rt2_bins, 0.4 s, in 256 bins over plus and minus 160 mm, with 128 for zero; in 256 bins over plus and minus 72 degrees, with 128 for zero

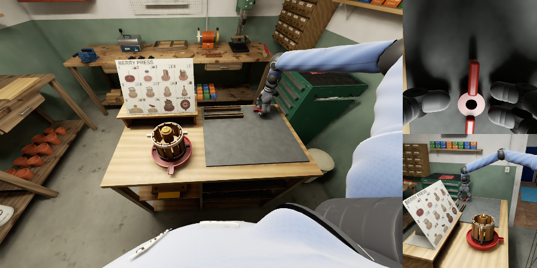R 815 -587 879, 0 0 -100, -99 14 0, 44, tips 0 -34 158, 15 33 160, -15 33 160. Base. Head -10 50. Camera 133 -23 1544, 63 -11 -77, -18 -98 0

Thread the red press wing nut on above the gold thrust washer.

0 128 128 127 128 128 128 185 128 130 128 128 126 128 128 126 128 128 128 128 128 128
